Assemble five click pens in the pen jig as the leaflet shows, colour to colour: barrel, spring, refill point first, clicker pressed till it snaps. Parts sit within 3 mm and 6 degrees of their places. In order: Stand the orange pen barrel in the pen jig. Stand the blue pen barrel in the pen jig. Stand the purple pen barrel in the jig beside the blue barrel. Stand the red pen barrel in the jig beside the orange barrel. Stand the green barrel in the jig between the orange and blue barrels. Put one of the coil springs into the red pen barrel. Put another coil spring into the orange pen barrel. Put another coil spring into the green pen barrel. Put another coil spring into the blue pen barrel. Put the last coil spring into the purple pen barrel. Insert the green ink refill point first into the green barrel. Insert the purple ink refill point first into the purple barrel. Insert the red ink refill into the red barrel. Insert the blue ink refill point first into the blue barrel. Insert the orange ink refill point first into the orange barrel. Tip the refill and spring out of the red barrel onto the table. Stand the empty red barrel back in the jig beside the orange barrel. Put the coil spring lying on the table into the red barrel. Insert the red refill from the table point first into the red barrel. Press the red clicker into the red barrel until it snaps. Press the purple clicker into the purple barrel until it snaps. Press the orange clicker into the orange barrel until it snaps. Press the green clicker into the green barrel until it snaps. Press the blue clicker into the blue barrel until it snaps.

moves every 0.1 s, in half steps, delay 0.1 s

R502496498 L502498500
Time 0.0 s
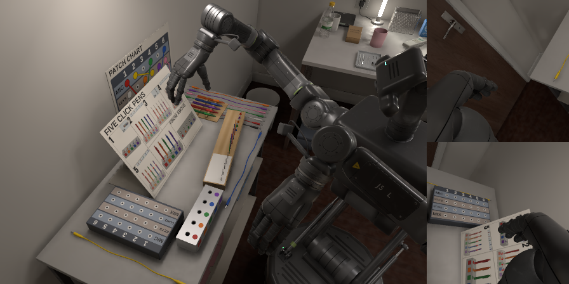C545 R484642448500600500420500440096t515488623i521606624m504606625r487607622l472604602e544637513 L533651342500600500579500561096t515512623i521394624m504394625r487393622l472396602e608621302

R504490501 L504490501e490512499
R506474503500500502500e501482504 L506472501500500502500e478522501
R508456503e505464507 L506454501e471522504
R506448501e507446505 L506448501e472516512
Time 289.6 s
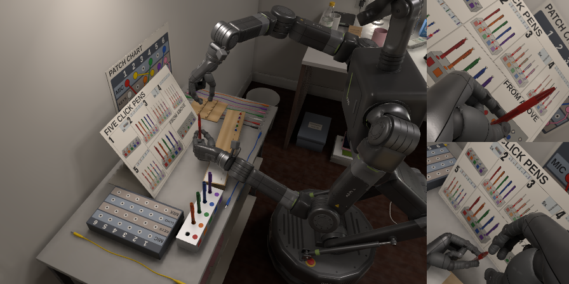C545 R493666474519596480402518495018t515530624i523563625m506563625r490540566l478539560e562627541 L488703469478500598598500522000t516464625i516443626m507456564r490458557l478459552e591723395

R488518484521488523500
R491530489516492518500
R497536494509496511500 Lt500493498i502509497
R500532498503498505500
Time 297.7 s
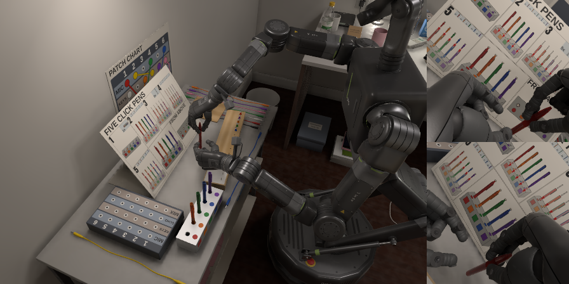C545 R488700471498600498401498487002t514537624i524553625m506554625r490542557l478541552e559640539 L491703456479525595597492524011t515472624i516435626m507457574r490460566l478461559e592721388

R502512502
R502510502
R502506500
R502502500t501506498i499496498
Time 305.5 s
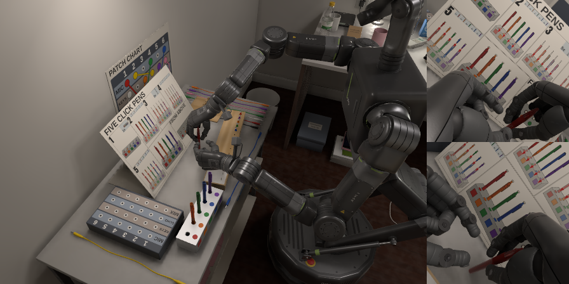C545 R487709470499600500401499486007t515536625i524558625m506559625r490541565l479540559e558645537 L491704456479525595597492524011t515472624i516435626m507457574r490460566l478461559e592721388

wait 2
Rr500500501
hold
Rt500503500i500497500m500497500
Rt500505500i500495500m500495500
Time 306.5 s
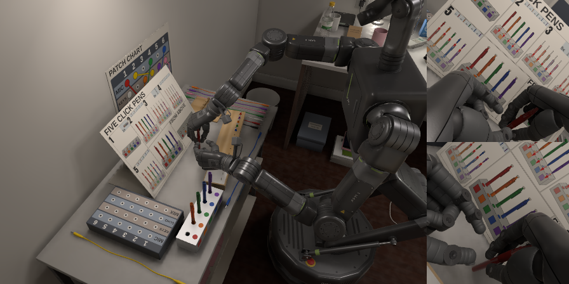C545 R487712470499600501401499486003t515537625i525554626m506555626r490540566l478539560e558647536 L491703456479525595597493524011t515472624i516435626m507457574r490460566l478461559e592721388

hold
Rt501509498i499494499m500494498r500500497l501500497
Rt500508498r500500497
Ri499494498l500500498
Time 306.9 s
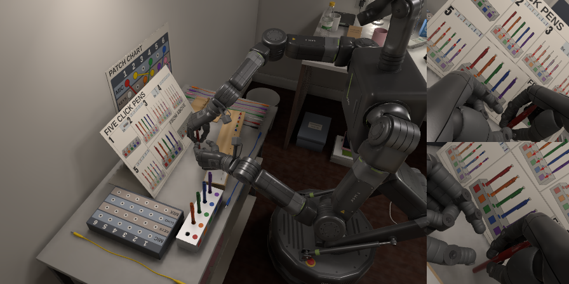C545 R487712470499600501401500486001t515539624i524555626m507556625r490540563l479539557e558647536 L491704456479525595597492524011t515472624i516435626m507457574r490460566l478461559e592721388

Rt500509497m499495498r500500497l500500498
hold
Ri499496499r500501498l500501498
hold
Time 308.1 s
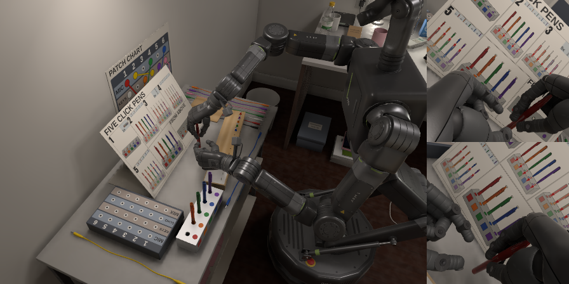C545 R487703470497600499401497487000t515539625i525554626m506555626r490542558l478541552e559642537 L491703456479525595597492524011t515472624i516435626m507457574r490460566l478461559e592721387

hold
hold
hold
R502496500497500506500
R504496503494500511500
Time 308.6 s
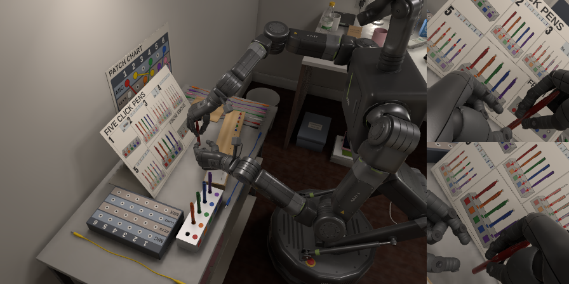C545 R487701470497600498401497487000t515539625i525554626m506555626r490542558l478541552e559641538 L491703456479525594597493524011t515472624i516435626m507457574r490460566l478461559e592721387

R504498503495500509500
hold
hold
hold
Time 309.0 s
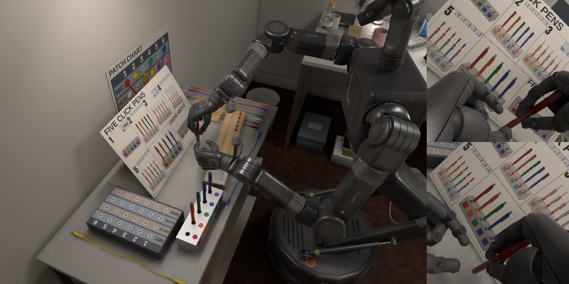C545 R487701470492600495401491487000t515539625i525554626m506555626r490542558l478541552e559642540 L491703456479525595597493524011t515472624i516435626m507457574r490460566l478461559e592721387

Rt501508498m500496498l500500501
Rt500503499i499499499m500499499r500500502l500500502
Rt500498499i500503499m500502499r500499504l500499503
Rt500497500i500504500m500503500r500497505l501498506
Rt500497500i499503500m500503500
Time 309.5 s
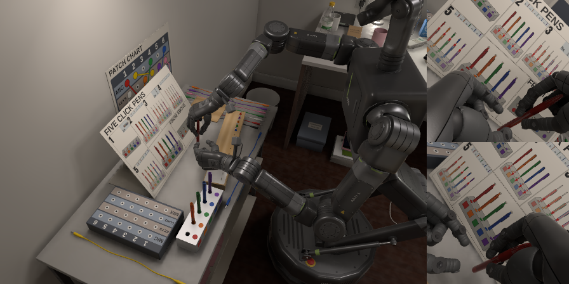C545 R487701470492600495401491487004t515537624i524556625m506556625r490541561l478540555e559642540 L491703456479525595597493524011t515472624i516435626m507457574r490460566l478461559e592721387

Ri499502500r500499503l501499504
Rt500499500
hold
Rr500501501
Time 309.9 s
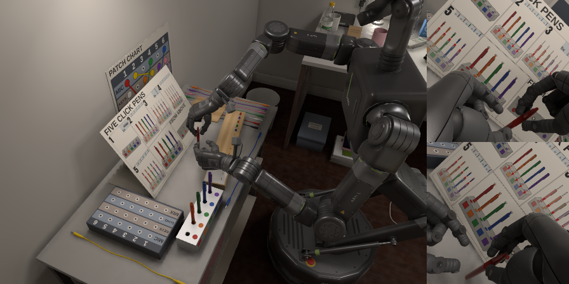C545 R487701470492600495401491487008t515535625i523559625m506559625r490539565l479539560e559642540 L491703456479525595597493524011t515472624i516435626m507457574r490460566l478461559e592721387

Ri500499500m500499500r500501501
Rr500501501
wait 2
R501500504
R499504506
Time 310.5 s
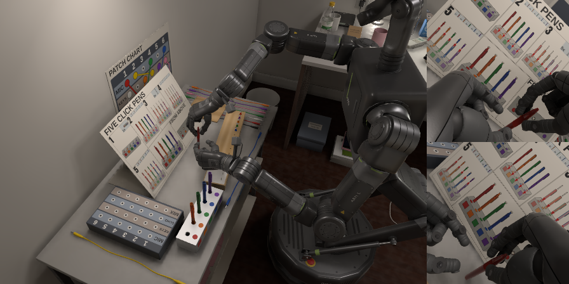C545 R487701470492600495401491487007t515535624i523558625m506558625r490540566l479539560e559642540 L491703456479525595597493524011t515472624i516435626m507457574r490460566l478461559e592721387

R499506508
R499508506500500498500
R499514504503500496500
R500524502503500494500
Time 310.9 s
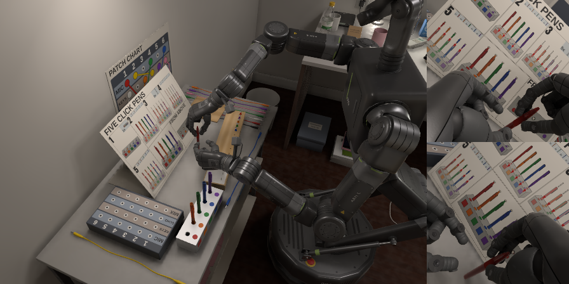C545 R486702471492600495401492488007t515535624i523558625m506558625r490540566l479539560e559643541 L491703456479525595597493524011t515472624i516435626m507457574r490460566l478461559e592721387

R500530502505500493500
R500530500505500493500
R500528498505500493500
R502524500503498494500
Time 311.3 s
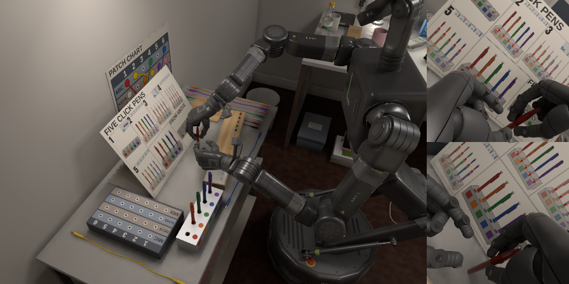C545 R486708471497600498401497487007t515535624i523558625m506558625r490540566l479539560e558645538 L491704456479525594597492524011t515472624i516435626m507457574r490460566l478461559e592721387

R502514502
hold
hold
hold
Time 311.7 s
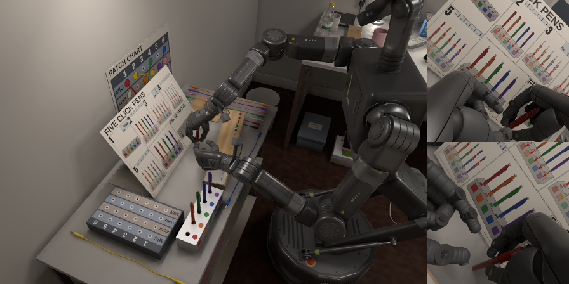C545 R486712471500600500401500486007t515535624i523558625m506558625r490540566l479539560e558648536 L491703456479525595597492524011t515472624i516435626m507457574r490460566l478461559e592721387

Rt500501500m500499500
R502498500502502500500t500505500i500495500m500495500
Rm500495500
R500498498t500502500i500494500m500494500
Rt500505498i500498499m500499499e499494494
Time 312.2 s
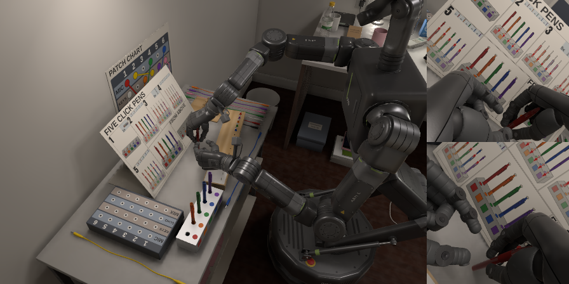C545 R486712471500600500401500487003t515537625i524556626m506555626r490540566l479539560e558647536 L491703456479525595597493524011t515472624i516435626m507457574r490460566l478461559e592721387

R502498500t501510497i499497498m500498498r500500497l500500498
Ri499498498l501500497
Ri499495498m500496498r500500497
Rr500500497l501500497
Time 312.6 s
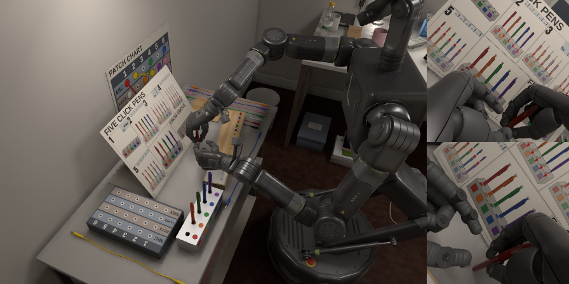C545 R486712470500600500401500487001t515539624i524556626m506555626r490540564l479539558e558647535 L491704456479525595597492524011t515472624i516435626m507457574r490460566l478461559e592721387

hold
Rr500500497l500500498
hold
R502488502r500501498l500501498
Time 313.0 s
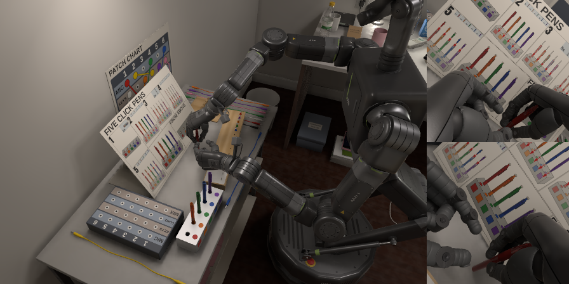C545 R486712470500600501401500487001t515539625i525555625m506554625r490540561l479539555e558647535 L491703456479525595597493524011t515472624i516435626m507457574r490460566l478461559e592721387

R502474502498500502500
R504462503495500505500
R504458503495500507500r499501499l500501499
R504460501497500508500
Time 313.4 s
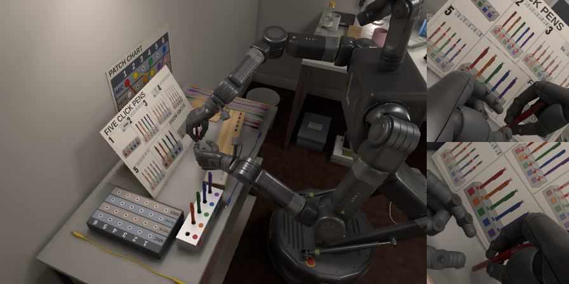C545 R486708471498600499401498487001t515539625i525555625m506554625r491541559l479540553e558645537 L491703456479525595597493524011t515472624i516435626m507457574r490460566l478461559e592721387

R502464500497500506500
R504474501
R502486502
hold
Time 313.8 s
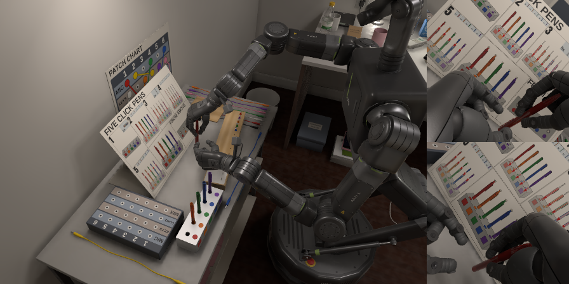C545 R486702471494600497401494487001t515539625i525555625m506554625r490541558l479541553e559642539 L491703456479525595597493524011t515472624i516435626m507457574r490460566l478461559e592721387

R502496500
hold
Rt502508497r500501499l500501499
hold
R502498502
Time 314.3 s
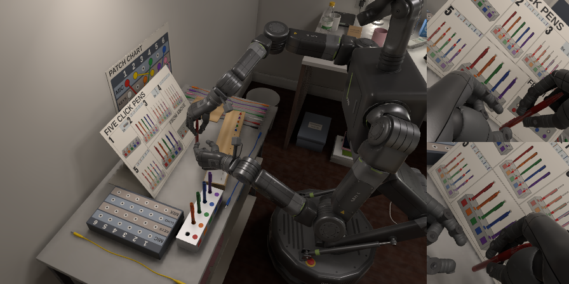C545 R486701471494600497401494487001t515539624i525555625m506554625r490542558l478541552e559642539 L491703456479525595597493524011t515472624i516435626m507457574r490460566l478461559e592721387

R502498502501500496500
R502498502501500494500
hold
hold
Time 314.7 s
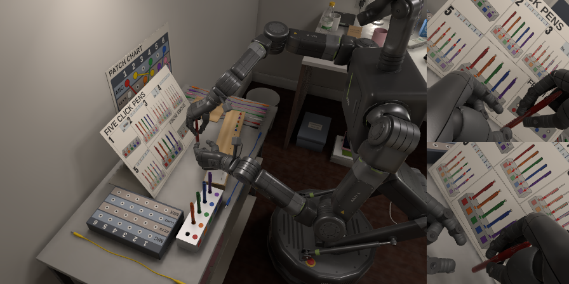C545 R486701471496600497401496487001t516539624i525555625m506554625r490542557l478542552e559642539 L491703456479525595597493524011t515472624i516435626m507457574r490460566l478461559e592721387

hold
Rt501504499i499497499m500498499
Rt499500500i500499500m500499500
Rt500499500i500501500m500501500
Rt500499500i500502500m500502500
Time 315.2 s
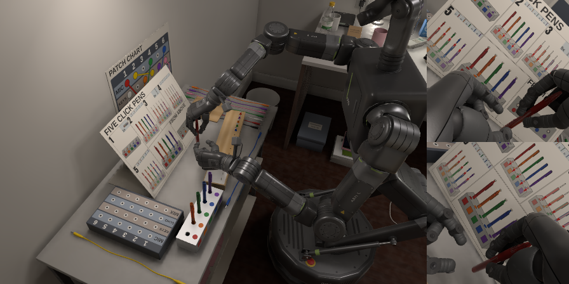C545 R486701471497600498401497487001t516538624i525555626m507554625r490542557l478542552e559642538 L491703456479525595597493524011t515472624i516435626m507457574r490460566l478461559e592721387

Rt500499500i500503500m500503500
hold
hold
Rm500501500r500500502l500499502
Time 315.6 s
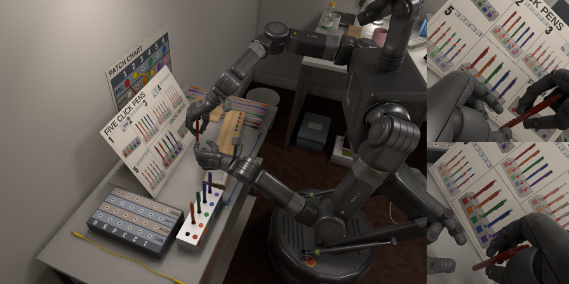C545 R486701471497600498401497487006t515536625i525558626m507557626r490542557l478542552e559642538 L491703456479525595597493524011t515472624i516435626m507457574r490460566l478461559e592721387

Ri499500500r500499503l501498503
Rr500497504l501498504
Rt500499500r500499505l501498503
Rr500500504l500499503
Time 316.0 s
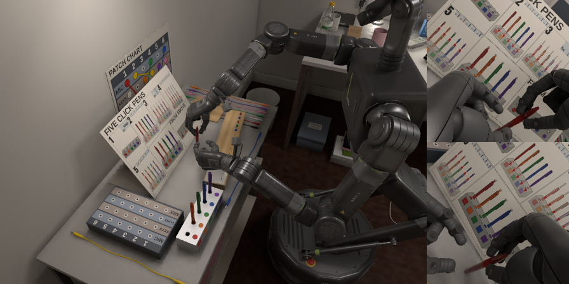C545 R486701471497600498401497487007t515536625i524559626m507558626r490541560l479540555e559642538 L491703456479525595597493524011t515472624i516435626m507457574r490460566l478461559e592721387

Rr500501503
Rr500500502l500500502
Rr500500502
Rl500500501
hold
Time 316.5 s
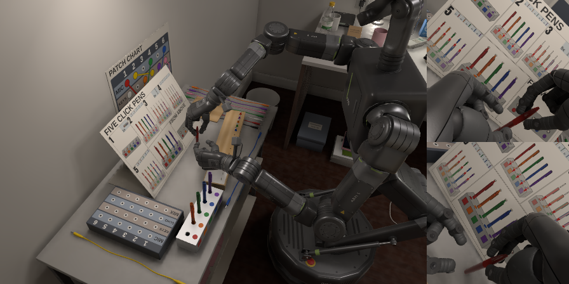C545 R486701471497600498401497487008t515535625i524559626m507558626r490540565l479539559e559642538 L491703456479525595597493524011t515472624i516435626m507457574r490460566l478461559e592721387

Rl500500501
R498500502 L504492499494502503500
R496504501 L507488495487504508500
R496506501 L508480489480506513500
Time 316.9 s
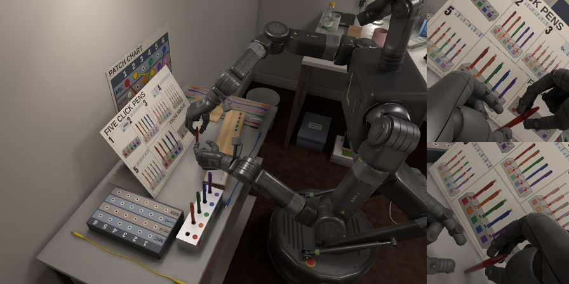C545 R486701471497600498401497487008t515535625i524559626m507558626r490541566l478539560e559642538 L491703456479526594597493523011t515472624i516435626m507457574r490460566l478461559e592721386

R496508501502500498500 L510478485474508515500
R498508502505500497500 L512472484469510518500
R500508500505500497500 L513470482467510520500
R502504500502500498500 L515470482467510520500
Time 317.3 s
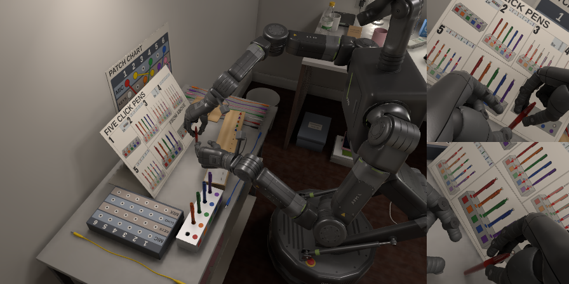C545 R484703471498600499401498487008t515535625i524559626m507558626r490541566l478539560e558643537 L493700453480539590598507518011t515472624i516435626m507457574r490460566l478461559e589717380

L515470482467510520500
R502498502 L514470484465510519500
L514470484465510519500
L514472484467510520500
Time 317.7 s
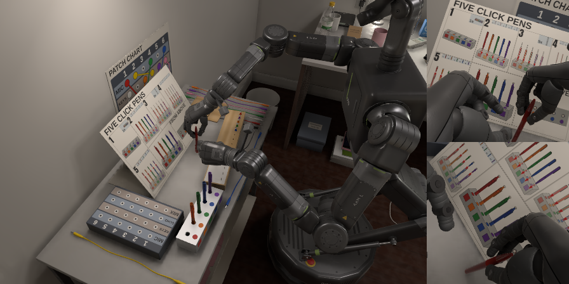C545 R484704471499600500401499487008t515535625i524559626m507558626r490541566l478539560e558644536 L495696449480554582597521510011t515472624i516435626m507457574r490460566l478461559e586712372

L514472486467510518500
L512474487472510516500
L510478489476508515500
L509484491483506510500
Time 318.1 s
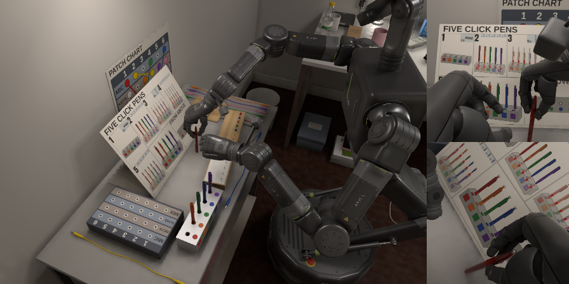C545 R484704471499600500401499487008t515535625i524559626m507558626r490541566l478539560e558644536 L497691445476570567593536495011t515472624i516435626m507457574r490460566l478461559e583705366

L509488495487504506500
hold
L502496502498502502500
hold
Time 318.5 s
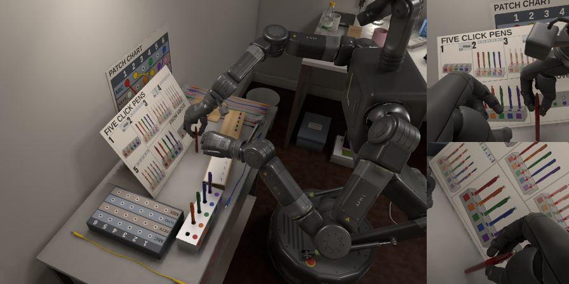C545 R484704471499600500401499487008t515535625i524559626m507558626r490541566l478539560e558644536 L498689443475575561591540489011t515472624i516435626m507457574r490460566l478461559e582702363

hold
hold
Rt500506500i500494500m500494500
hold
Rt500506499i500493499m500494499
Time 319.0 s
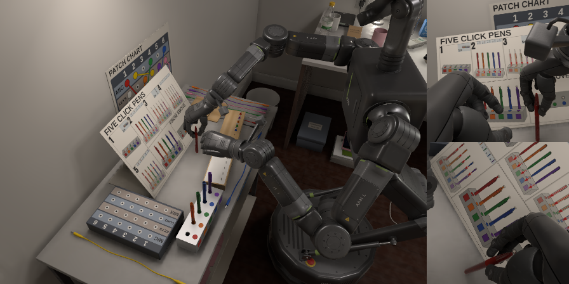C545 R484704471499600500401499487006t515536625i524558626m507557626r490541566l478539560e558644536 L498689443475575561591540489011t515472624i516435626m507457574r490460566l478461559e582702363

Ri499497498m499498498
Rt501509497i498496498m499497498r500500497l501501498
hold
Rt501510497i499494499m500496499r500500497l501501497
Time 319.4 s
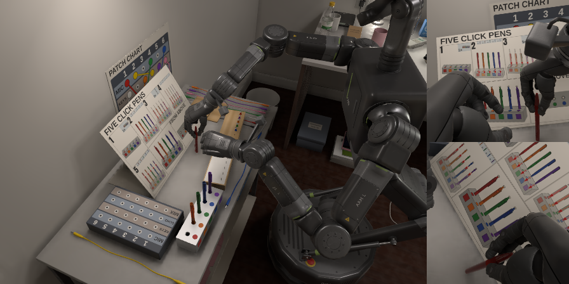C545 R484704471499600500401499487001t515538625i524555626m506554625r490541565l479539559e558644536 L498689443475575561591540489011t515472624i516435626m507457574r490460566l478461559e582702363

Rt501509497i499493498r500500497
Rm500496498l500500498
Rr500500497l500500498
hold
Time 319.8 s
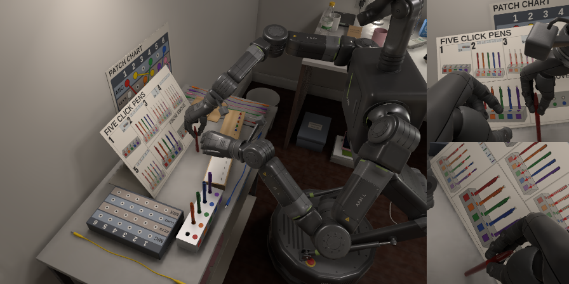C545 R484704471499600500401499487000t515539625i525554626m506554626r490541561l479540556e558644536 L498689443475575561591540489011t515472624i516435626m507457574r490460566l478461559e582702363

Ri498495498r500501497l500501498
hold
R504494503498500500500
R504492503496500499500r500501499l500501499
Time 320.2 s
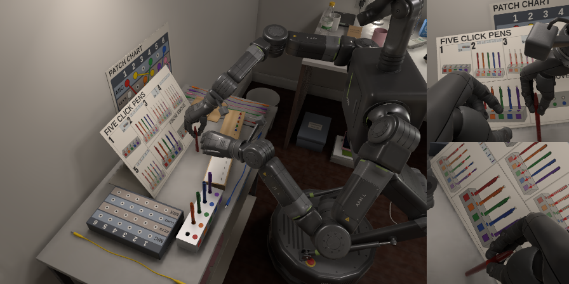C545 R484704471499600500401499487000t515539625i524555626m506553625r490541558l478541553e558644536 L498689443475575561591540489011t515472624i516435626m507457574r490460566l478461559e582702363

R504494503494502501500e501494506
R504498503494502503500
R503498505492504503500
R503500505492504503500
